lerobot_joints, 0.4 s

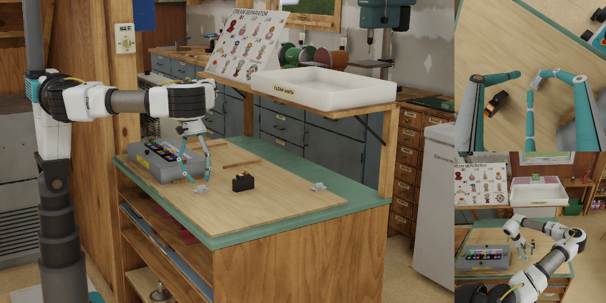R joints 100 54 -100 115 -98 99 146, 437 -267 935, 1 -31 -95, -5 95 -31, 46, tips 0 -29 200, 26 15 199, -26 15 199. Torso joints 346. Base. Camera -300 -1802 1558, 46 84 -30, 88 -48 -1
{"j1.pos": 99.6, "j2.pos": 54.0, "j3.pos": -100.3, "j4.pos": 114.6, "j5.pos": -97.9, "j6.pos": 99.5, "j7.pos": 146.5, "grip.pos": 26, "thumb_x.pos": 0.0, "thumb_y.pos": -29.1, "thumb_z.pos": 199.6, "index_x.pos": 25.6, "index_y.pos": 14.8, "index_z.pos": 199.4, "middle_x.pos": -25.6, "middle_y.pos": 14.7, "middle_z.pos": 199.5, "t1.pos": 345.8, "forward.pos": 0.0, "left.pos": 0.0, "turn_left.pos": 0.0}

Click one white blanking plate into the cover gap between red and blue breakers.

{"j1.pos": 98.4, "j2.pos": 53.4, "j3.pos": -103.2, "j4.pos": 114.1, "j5.pos": -99.9, "j6.pos": 96.3, "j7.pos": 147.4, "grip.pos": 22, "thumb_x.pos": 0.0, "thumb_y.pos": -24.8, "thumb_z.pos": 199.4, "index_x.pos": 22.1, "index_y.pos": 12.8, "index_z.pos": 198.9, "middle_x.pos": -22.1, "middle_y.pos": 12.7, "middle_z.pos": 199.0, "t1.pos": 344.0, "forward.pos": 0.0, "left.pos": -0.2, "turn_left.pos": 0.0}
